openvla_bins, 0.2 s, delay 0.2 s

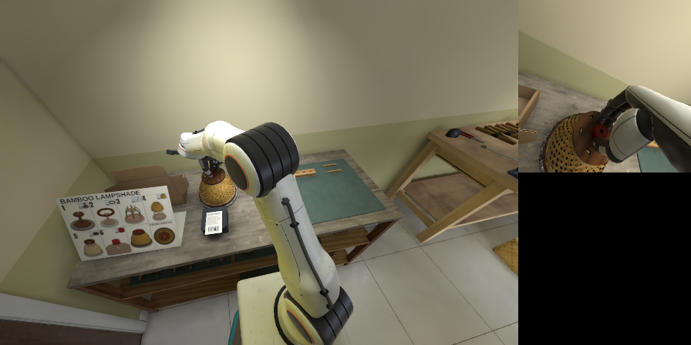R -239 -8 890, 0 71 71, 15 -70 70, 27, tips 22 39 176, 34 87 178, 9 87 178, -14 60 80, -31 60 72. Base. Camera 822, 0 -71 -71

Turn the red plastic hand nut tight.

128 128 128 129 153 152 23 128 128 128 128 128 128 128 128 128 128 128 128 128 128 128 128 128 128
